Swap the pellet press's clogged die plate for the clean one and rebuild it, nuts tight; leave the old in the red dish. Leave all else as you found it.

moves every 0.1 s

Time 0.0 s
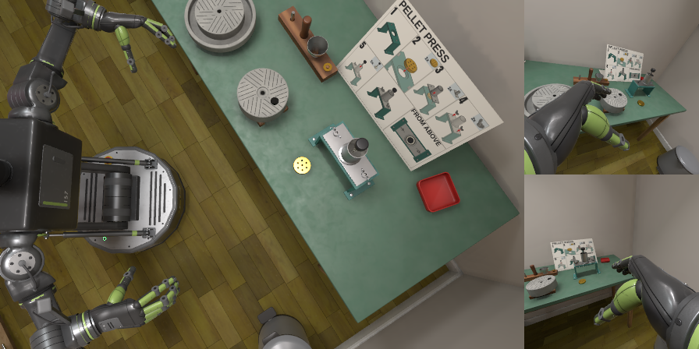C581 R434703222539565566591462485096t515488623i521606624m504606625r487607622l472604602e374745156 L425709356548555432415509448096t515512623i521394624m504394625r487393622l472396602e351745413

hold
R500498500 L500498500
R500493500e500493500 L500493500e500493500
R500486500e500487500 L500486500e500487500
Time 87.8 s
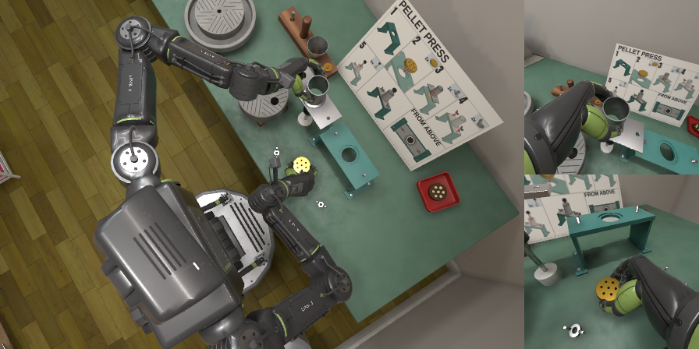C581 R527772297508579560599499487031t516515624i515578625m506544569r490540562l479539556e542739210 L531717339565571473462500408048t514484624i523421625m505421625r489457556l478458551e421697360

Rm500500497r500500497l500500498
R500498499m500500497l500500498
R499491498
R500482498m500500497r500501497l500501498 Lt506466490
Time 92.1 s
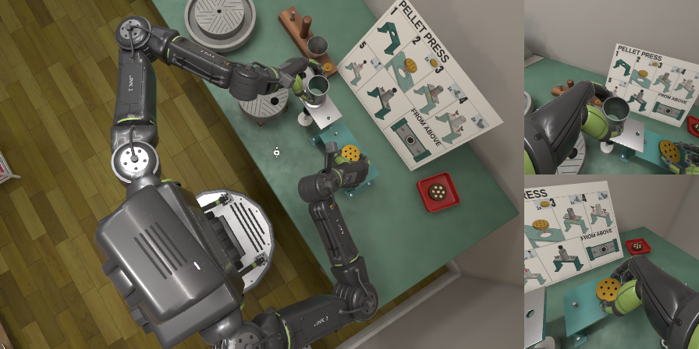C581 R559744301510579561599500484032t515515624i514578626m506545563r490543556l478542551e554724205 L531717339565571473462500408048t515484624i523421625m505421625r489457556l478458551e421697360

Rt500497500i499502500
Rt500496500i499504500
Rt500495500i500506500m500499503r500498502l500499502
Ri501504500m500500506r500499504l500499503
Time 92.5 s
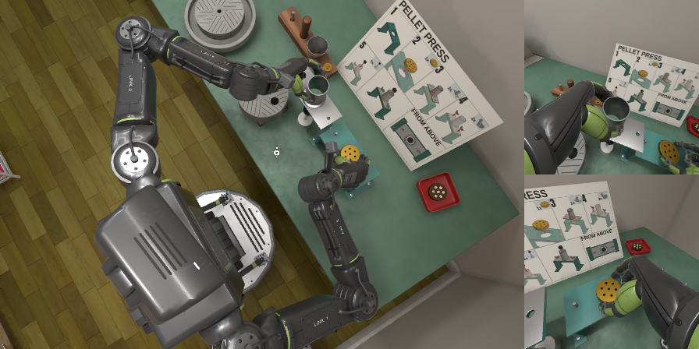C581 R559744301510579561599500484040t515510624i514584626m506544565r490542557l478541552e554724205 L531717339565571473462500408048t515484624i523421625m505421625r489457556l478458551e421697360

R499497499t500498500m500500506r500498507l501498505 Le502504500
R499487498m500500506l501499503
R499478496500499500500t500501500m500499505r500500504l500500503
R497479490498496499500m500499504r500500502l500500502
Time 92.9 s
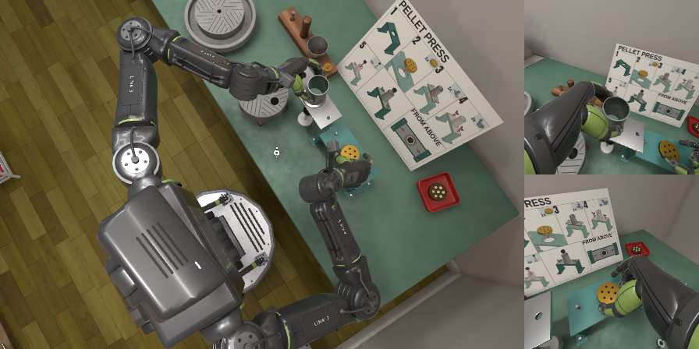C581 R559738300510579561599499485040t515509624i515584626m506544573r490541563l478540557e555723206 L531717339565571473462500408048t515484624i523421625m505421625r489457556l478458551e422698360

R494487482496493498500r500500502
R492493473495489497500l500500501e508491474
R490498466493486496500r500499502l500500501e508491465
R488500463492485496500e506492463
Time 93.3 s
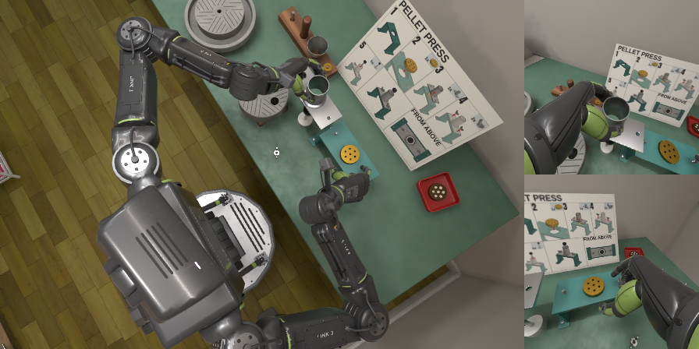C581 R555736288504584554600493503040t515509624i515584626m506543574r490540566l478540558e558719195 L531717338565571473461500408048t515484624i523421625m505421625r489457556l478458551e422698360

R488500463492485496500l501499502e505491461 L500498497
R488500463492484496500l501499501 L506498489
R488500463491484496500 L513498479
R489502466491484496500 L521499469
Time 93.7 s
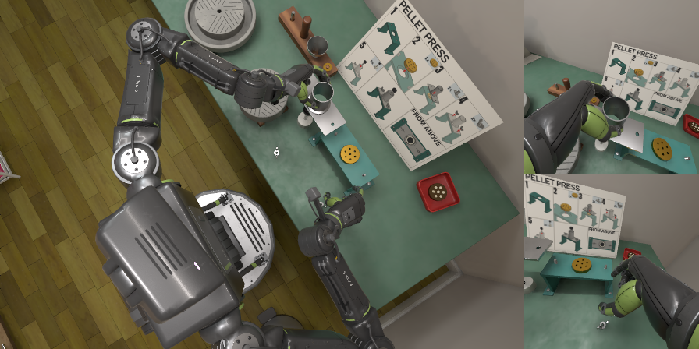C581 R549737272498590543595488528040t515509624i515584626m506543574r490540566l479539559e559715178 L535718333565571473462500408048t515484624i523421625m505421625r489457556l478458551e427699360

R490504471492484496500 L526499462
R491507478492485496500 L528500460e553506491
R492510485492485497500 L527500461e552503487
R493513491492484496500 L524501463e547503485
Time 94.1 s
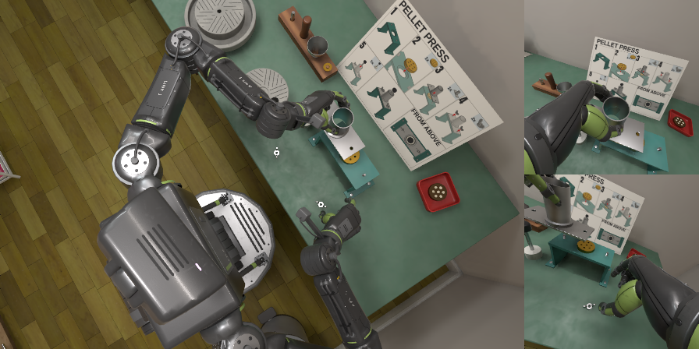C581 R546742263495595531585488551040t515509624i515584626m506543574r490540566l479539559e558712166 L547719316565571473462500408048t515484624i523421625m505421625r489457556l478458551e449702357

R494515496492484496500 L521502467e540504484
R495518500492485496500 L518505472e533506484
R496519503492485496500 L514507476e526506486
R495520505492484496500 L511507480e521506487
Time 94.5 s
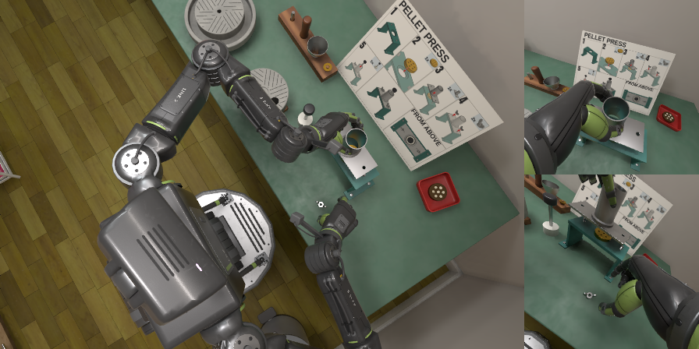C581 R544750263496598518570490571040t515509624i515584626m506543574r490540566l479539559e557711164 L556723304565571473462500408048t515484624i523421625m505421625r489457556l478458551e464704350

R495519506492484496500 L508506484e516505489
R495519506492485496500 L503502491e509503493
R495519506492486496500 Le503499498
R495515505494488496500 L498496500
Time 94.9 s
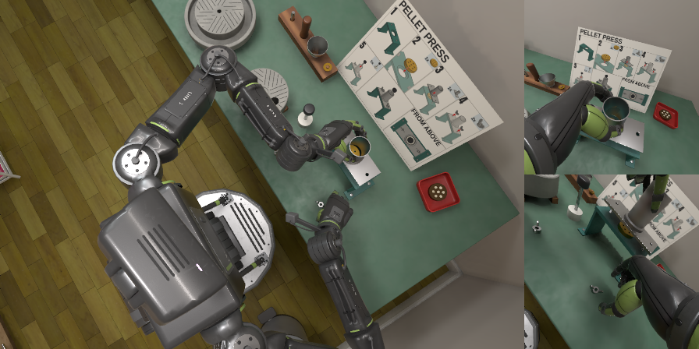C581 R543759265499600505551496586040t515509624i515584626m506543574r490540566l479539559e558712168 L558725301565571473462500408048t515484624i523421625m505421625r489457556l478458551e469706347

R497510503496491497500 L498497500
R498505502
R498501500499499500500
R499499499
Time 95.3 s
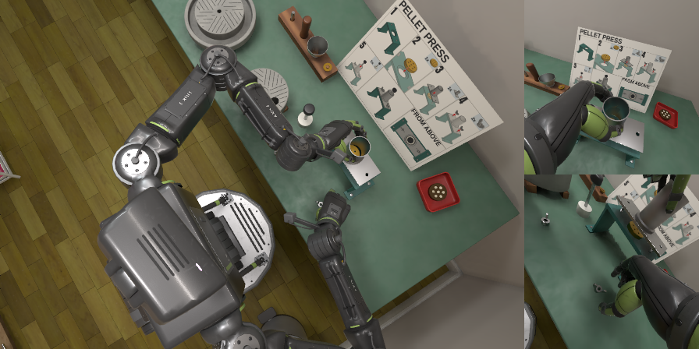C581 R542762265500600502546498589040t515509624i515584626m506543574r490540566l479539559e558713170 L558725300565571473462500408048t515484624i523421625m505421625r489457556l478458551e469706347

hold
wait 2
R499499500
R499499501 L498497501
hold
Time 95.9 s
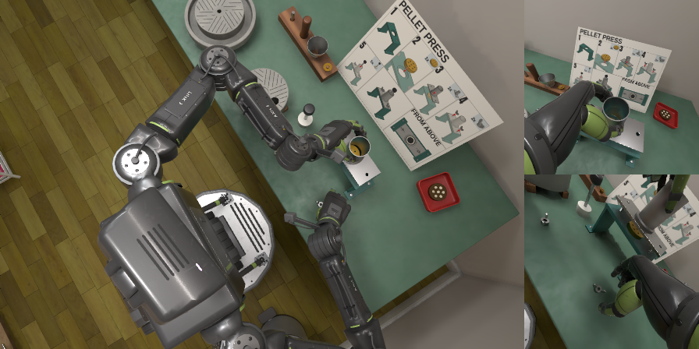C581 R543762265500600502546498589040t515509624i515584626m506543574r490540566l479539559e559713170 L558725301565571473462500408048t515484624i523421625m505421625r489457556l478458551e469706348

hold
hold
L498498500
L498500500500500501500
L499502500501500502500
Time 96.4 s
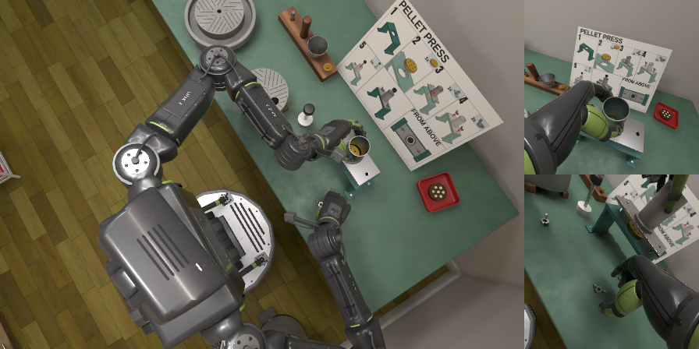C581 R542762266500600502546498589040t515509624i515584626m506543574r490540566l479539559e559713171 L557725301565571473462500408048t515484624i523421625m505421625r489457556l478458551e469706348

L499503500
L499503500500499501500
L498502500
L498502499500500500500
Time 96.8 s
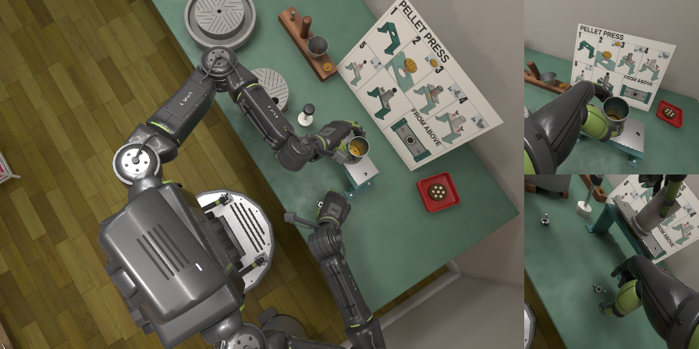C581 R543762266500600502546498589040t515509624i515584626m506543574r490540566l479539559e559713171 L558727301563573474462499407048t515484624i523421625m505421625r489457556l478458551e469707347

L498503499
L498503500
L498503500
L498502500
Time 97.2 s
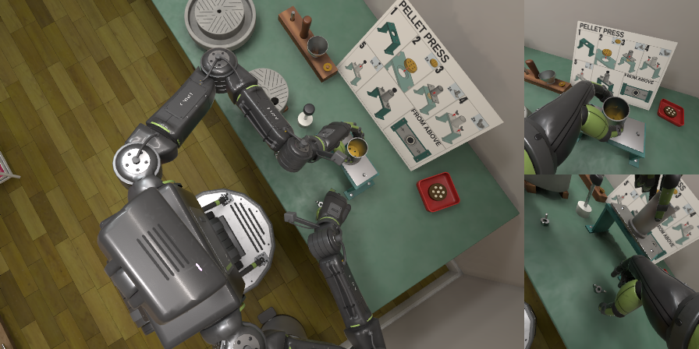C581 R542762266500600502546498589040t515509624i515584626m506543574r490540566l479539559e559713171 L558730301563573474462499407048t515484624i523421625m505421625r489457556l478458551e469708347

L499502500
L498502500
L498501500
L499497500
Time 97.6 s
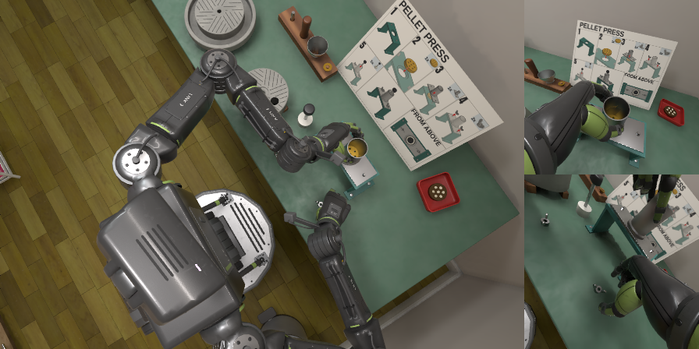C581 R542762266501600502546498589040t515509624i515584626m506543574r490540566l479539559e559713171 L558731301564572474462500407048t516484624i524421625m506421625r489457556l478458551e468709347

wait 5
L499499500t502481496i499510499m501509498
Lt500498500i500501500m500501500
Lt500502500i500498500m500498500
Lt500503500i500496500m500496500
Lt500510500i500491500m500491500r500501502l500501501
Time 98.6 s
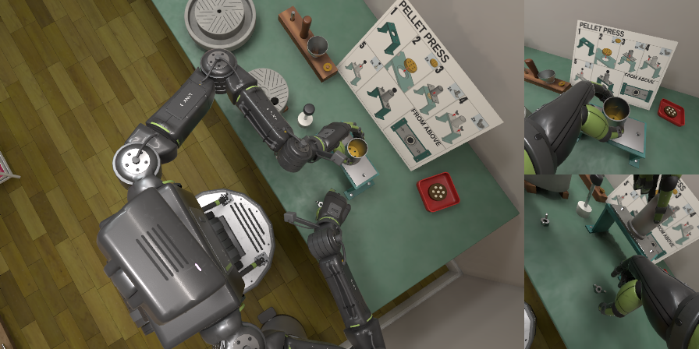C581 R542762266500600502546498589040t515509624i515584626m506543574r490540566l479539559e559713171 L558731301564573474462500407053t515487625i524418626m506419625r489457556l478458551e469709347

Lt500518499i500484500m500484500r500502504l500501504
Lt500513500i500491500m500490500r500501503l500501503
Lt500505500m500496500r500501506l501501505
Ll501500503
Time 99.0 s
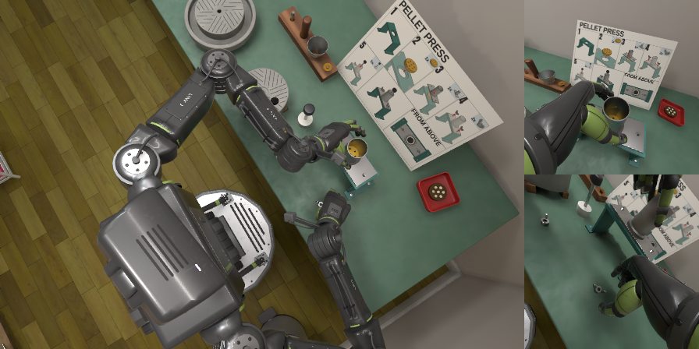C581 R542762266500600502546498589040t515509624i515584626m506543574r490540566l479539559e559713171 L558731301563573474462499407080t515502624i524406626m506406625r490459560l478460555e469709347

Lr500500504l500500503
L499498499t500499500r500500502l500500502
Lr500500502
hold
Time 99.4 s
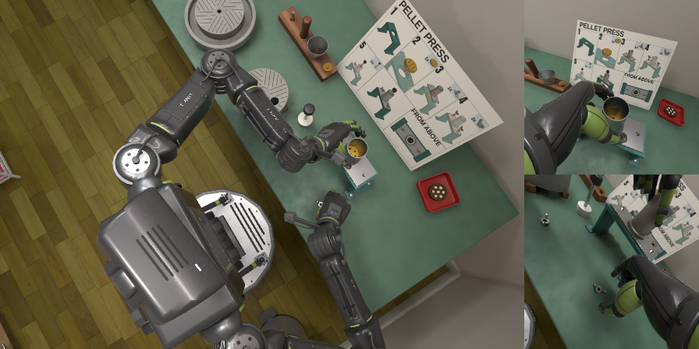C581 R542762266500600502546498589040t515509624i515584626m506543574r490540566l479539559e559713171 L558731301563573474462499407078t515500625i524407626m506406625r490459565l478460558e469709347

Ll501500501
L495494502r500501501
L487486505l501501501
L482481507
L482481507
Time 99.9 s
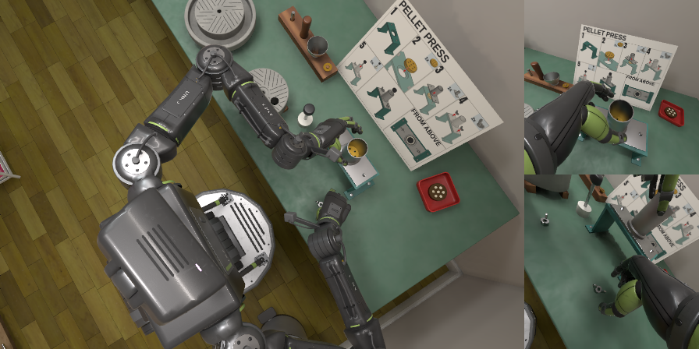C581 R542762266500600502546498589040t515509624i515584626m506543574r490540566l479539559e559713171 L553726303564573474462500407078t515500625i524407626m506406625r490460566l479461560e466707349

L486484505
L493492502
hold
hold
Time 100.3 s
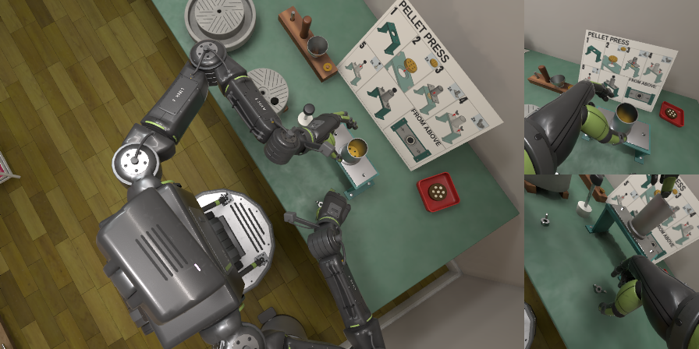C581 R542762266500600502546498589040t515509624i515584626m506543574r490540566l479539559e559713171 L550722304563573474462500407078t515500625i524407626m506406625r490460566l479461560e463705351

hold
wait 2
Rt500498500i501503500m500500503
Rt500492501i503509501m499504521
Rt500485500i505516500m498525543
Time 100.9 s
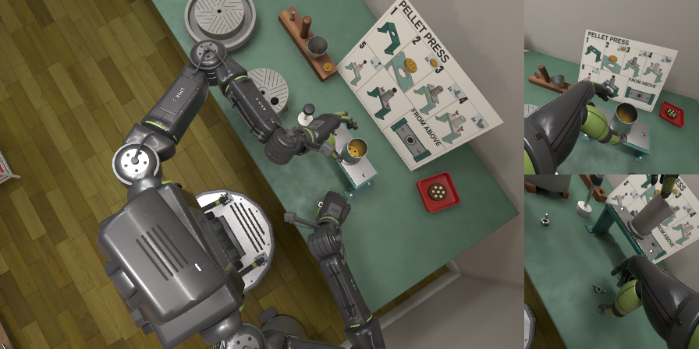C581 R542762266500600502546498589049t515504625i517591626m506544588r490540566l479539559e559713171 L550722304563573474462500407078t515500625i524407626m506406625r490460566l479461560e463705351

Rt500482499i507516499m500549545
Rt500487498i506511498m501557528
Rm502533508
Rm501518499
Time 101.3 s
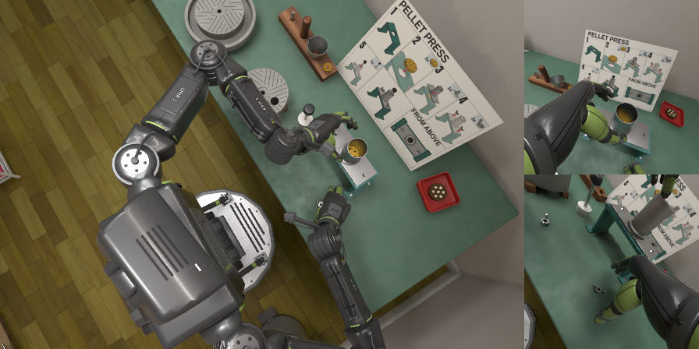C581 R542762266500600502546498589096t515488623i523605624m506600626r490540566l479539559e559713171 L550722304563573474462500407078t515500625i524407626m506406625r490460566l479461560e463705351

Rm500507499
Rt500504501i500496501m500495500 L498499500t500496500i500503500m501505500
Rt500511501i500488501m500487500 L492500501502503501500t500489500i500511500m501512500
Rt500515501i500487501 L485502502504507503500t500489500m500512500
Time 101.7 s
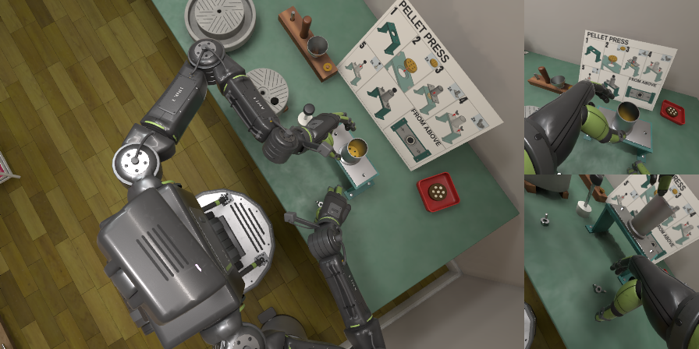C581 R543762266500600502546498589085t515496624i523596626m506595625r490540566l479539559e559713171 L548723304562574473459501409064t515493625i524414626m507414625r490460566l479461560e462705351

Rt500512500i500489500m500488500 L477503503507511504500t500489500i500510500m500512500e477492512
Rt500511500i500490500m500488500 L472504503508514505500t500490500i500511500m500512500
Rt500512500i500490500m500488500 L470504503508514506500t500490500i500511500m500512500
Rt500513500i500490500m500488500 L470505503509514507500t500491500i500512500m500505500
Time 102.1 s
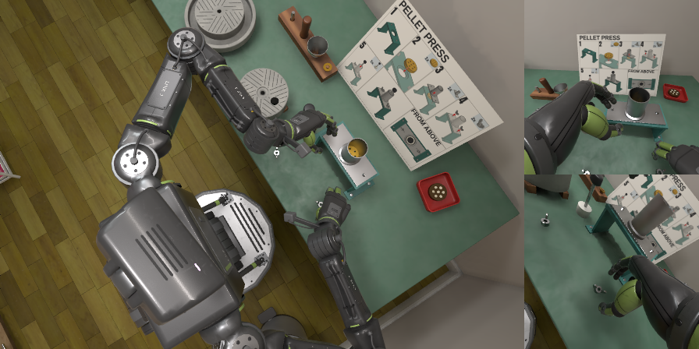C581 R542762266500600502546498589059t515509625i523585626m506582625r490540566l479539559e559713171 L537725305552581472444507418040t515482625i524425626m506428626r490460566l479461560e451702357

Rt500511500i500489500m500488500 L471505503509515506500t500491500i500507500m500505500
Rt500509500i500488500m500488500 L471505503509515506500t500498499i500503499m500503499
Rt500509500i500488500m500495500 L473505504509514506500t501489497i499507498m500509498r500499498l500500498
Rt500504500i500494500m500496500 L477505506509514506500t500496499i500503499m500502499r500499500l500499500
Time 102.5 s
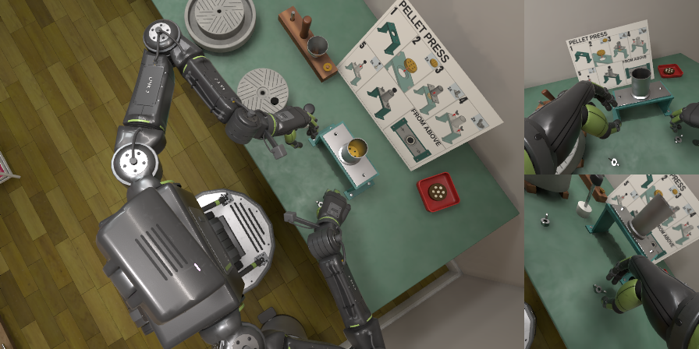C581 R542762266500600502546498589030t515523625i523569626m506569625r490540566l479539559e559713171 L523728308536590474424512436021t516471623i523435625m506436624r490460565l479461559e437699360

Rt500503500i500496500 L481507507509515506500t501488498i499507499m500504499r500500498l500500499
Rt501502499i500497499 L484509508509514506500t499503501i500497501m500497501r500500501l500500501
Rt501509498i500494499m500495499r500501498l500500499 L485512507509514506500
Rt500502500i501500500m501500500r499500500l500500501 L485516505509515506500t499506502
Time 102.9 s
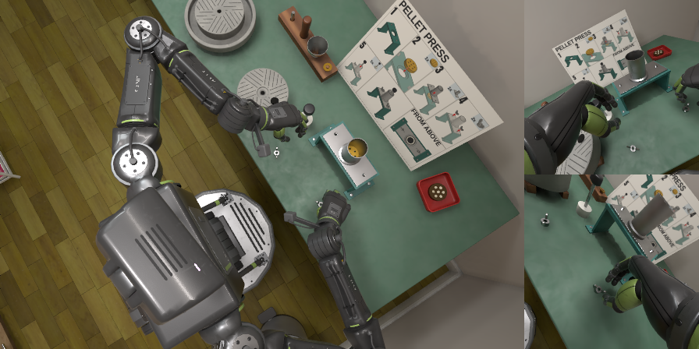C581 R542762266500600502546498589020t516529623i523564625m506565625r490540565l479539559e559713171 L516733311522596481411512456022t515472624i523434625m506434625r490460566l478461559e426697361

Rm500501500l500500501 L486522502509514506500
Ri500503500r500500501 L487527500509514506500e492502499
L487532496509514506500e497503499
L487535493509514506500
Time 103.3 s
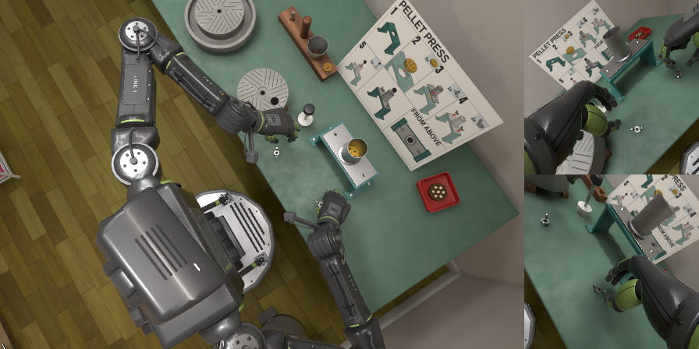C581 R542762266501600502546498589025t515527624i524566625m506567625r490540566l479539560e559713171 L510745311511599489404508475024t515473625i523433625m506433625r490460566l478461559e422698360

L489533491507513505500
L491529492506510505500
L495524495506508504500
L498520498505507503500
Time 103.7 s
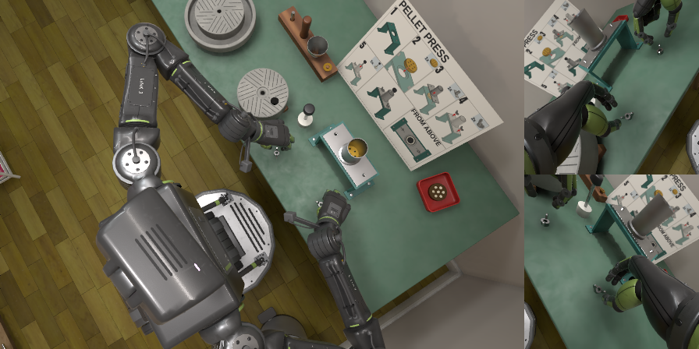C581 R542762266501600502546498589025t515527624i524567625m506567625r490540566l479539560e559713171 L506759309503600499400503493024t515473625i523433625m506433625r490460566l478461559e424703360

L499512499503505502500
hold
hold
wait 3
L501499499
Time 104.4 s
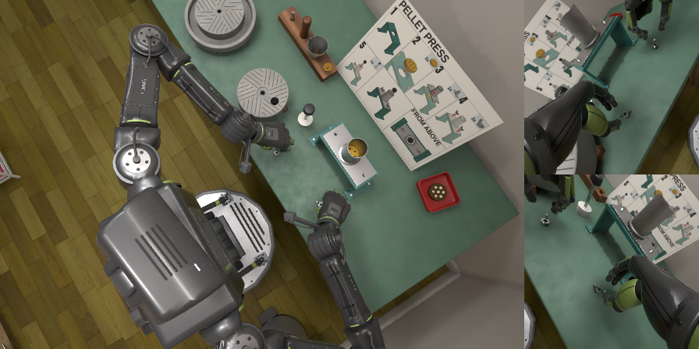C581 R542762266501600502546498589025t515527624i524567625m506567625r490540566l479539560e559713171 L506761309501600501400501496024t515473625i523433625m506433625r490460566l478461559e425704360

R500500499
hold
hold
hold
R498508501 L500508496
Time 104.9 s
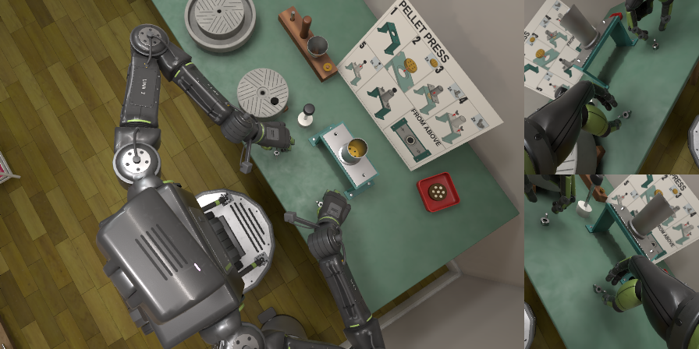C581 R542762266500600502546498589025t515527624i524567625m506567625r490540566l479539560e559713171 L507761309501600501400501496024t515473625i523433625m506433625r490460566l478461559e425704360

R496517503 L501517493
R496519503 L501520494
R498516502 L500518497
R499512500 L499513498
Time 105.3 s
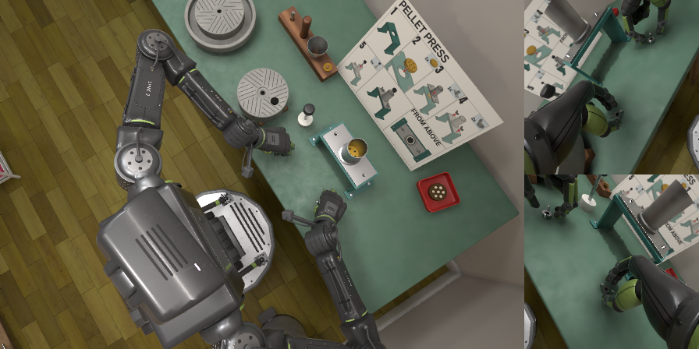C581 R542770267500600502546498589025t515527624i524567625m506567625r490540566l479539560e557718172 L507769307501600500400501496024t515473625i523433625m506433625r490460566l478461559e428709359

R499508499 L499508499
L499503499
hold
hold
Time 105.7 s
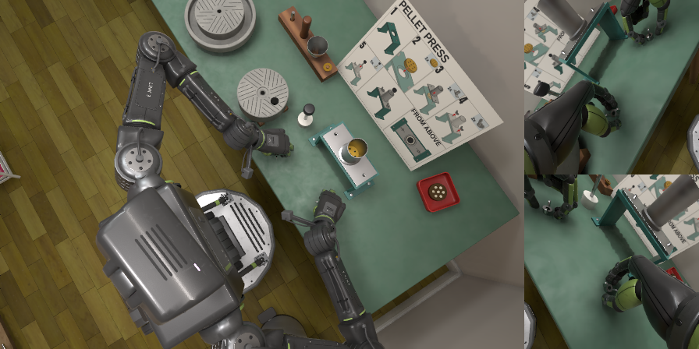C581 R541772267500600502546498589025t515527624i524567625m506567625r490540566l479539560e557719172 L507772307501600500400501496024t515473625i523433625m506433625r490460566l478461559e428710359

hold
Rt500506500i500496500m500495500 Lt500493500i500505500m500505500
hold
Ri500496500m500495500 Lt500493500i500505500m500505500
Rt500505500i500496500m500495500 L500500500t500494500i500505500m500505500
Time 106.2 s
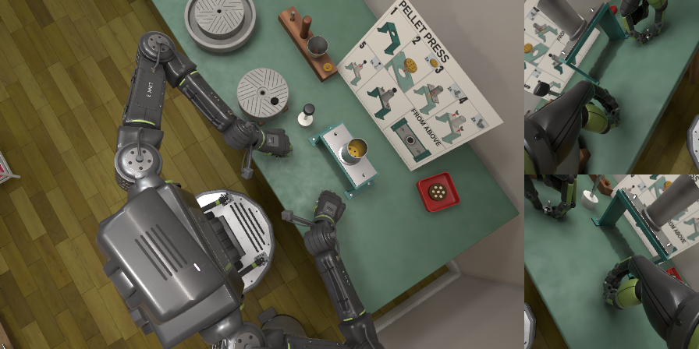C581 R541772267500600502546498589015t515532624i524562625m506561625r490540566l479539560e557719172 L507772307501600500400501496013t515467625i523439625m506438625r490460566l478461559e428710359

Rt500504500i500496500m500495500 Lt500494499i500505500m500505500
Rt500504500i500496500m500495500 Lt500498499i500505500m499500500
Rt500499500m500500499 Lt500495498i500501499m500502499
Rt500505498i500499499m500498498r500500499l500500499 Lt501490497i499503498m500504498r500500499l501500499
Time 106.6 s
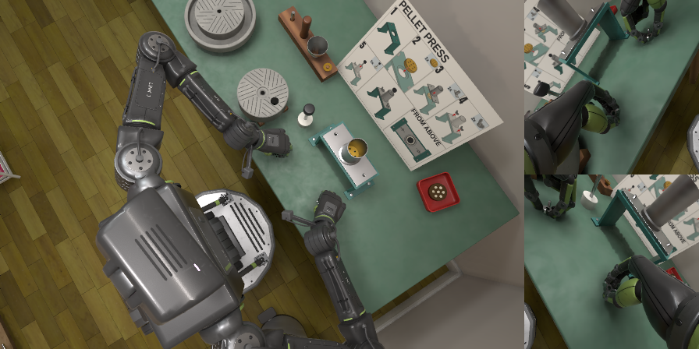C581 R542772267500600502546498589012t515533625i524559626m506559625r490540566l479539560e557719172 L507772307501600500400501496010t515466625i524441625m506439625r490460566l478461559e428710359

R499500499t501510497i499497499m500496498r500500497l500500497 Lt501486496i499504498m500506498r500500497l501500497
Rt501514496i499496499m500494498l501500497 Lt501486496i499505498m499506497
Ri499495498r500500497 Lm499507497r500500497l501500497
Rt500511497i499494498r500500497l501501497 Lr500500497l501500498
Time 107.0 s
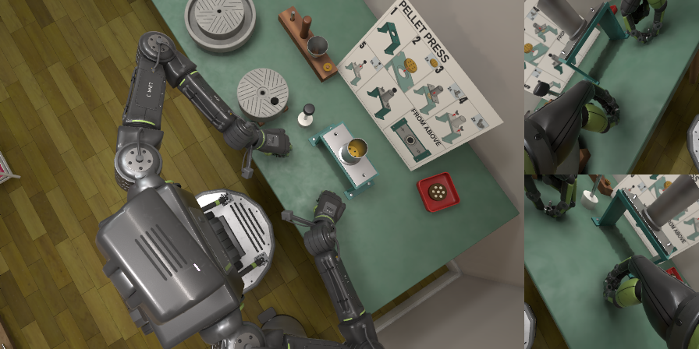C581 R541772267500600502546498589009t516536624i524560625m506559625r490540563l479539557e557719172 L507772307501600500400501496008t515464624i524441625m506440625r490460562l479461556e428710359

Rr500500497 Ll500500498
Rr500500497l500500498 Lr500500497l500500498
Rr500500497l500500498
Lr500499497l500499498
Rr500501497l500501498
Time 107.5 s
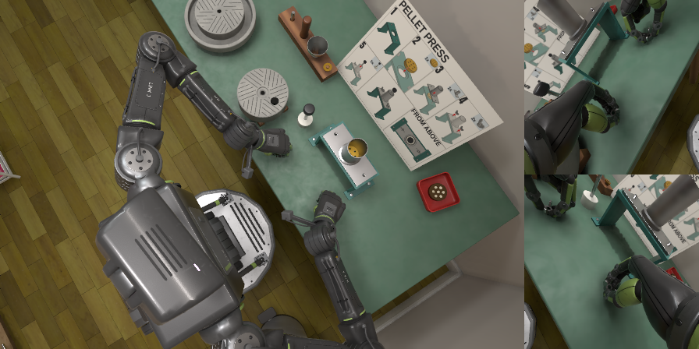C581 R541772267500600502546498589009t516536624i524560625m506559625r490540559l479540554e557719172 L507772307501600500400501496008t515464624i524441625m506440625r490460559l479461554e428710359

hold
R500496500 L499495499r500499498l500499498
R500491499r499501499l500501499 L500488499
R499481499 L500476499
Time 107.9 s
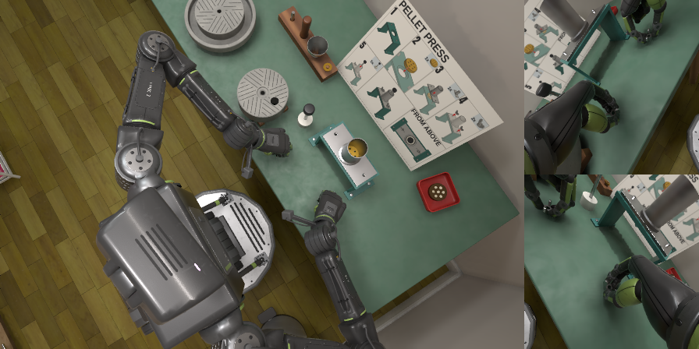C581 R542770267500600502546498589009t515535624i524560625m506559625r490541557l478541552e557718172 L507770307501600500400501496008t515464624i524441625m506440625r490458557l478459551e428709359

R499471499 L500463499t501488496r500498499l500499500e501480504
R499463500r500502499 L500458499e501476505
R500458500 L501459500
R500457500e507477505 L502461500
